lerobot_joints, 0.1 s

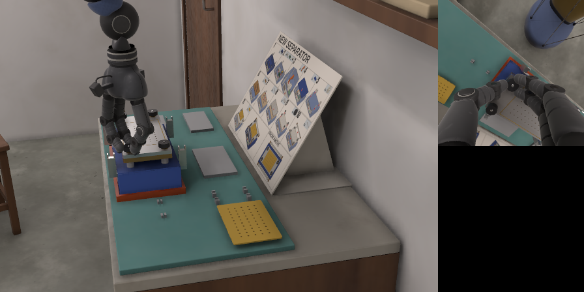R joints 132 29 -116 126 -66 28 57, 588 -85 132, -1 0 -100, -61 80 0, 11, tips 0 -18 175, 15 15 177, -15 16 178. Torso joints 526. Base. Camera 577 -1286 650, 15 90 -41, 98 -18 -2
{"j1.pos": 132.2, "j2.pos": 29.1, "j3.pos": -115.7, "j4.pos": 125.8, "j5.pos": -66.1, "j6.pos": 27.5, "j7.pos": 56.8, "grip.pos": 7, "thumb_x.pos": 0.0, "thumb_y.pos": -17.7, "thumb_z.pos": 175.4, "index_x.pos": 15.2, "index_y.pos": 15.2, "index_z.pos": 177.3, "middle_x.pos": -15.2, "middle_y.pos": 16.4, "middle_z.pos": 177.5, "t1.pos": 526.2, "forward.pos": 0.0, "left.pos": 0.0, "turn_left.pos": 0.0}

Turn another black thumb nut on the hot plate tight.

{"j1.pos": 132.3, "j2.pos": 29.1, "j3.pos": -115.6, "j4.pos": 125.8, "j5.pos": -66.2, "j6.pos": 27.6, "j7.pos": 57.2, "grip.pos": 9, "thumb_x.pos": 0.0, "thumb_y.pos": -19.7, "thumb_z.pos": 175.4, "index_x.pos": 15.2, "index_y.pos": 17.2, "index_z.pos": 177.3, "middle_x.pos": -15.2, "middle_y.pos": 18.4, "middle_z.pos": 177.5, "t1.pos": 526.2, "forward.pos": 0.0, "left.pos": 0.0, "turn_left.pos": 0.0}
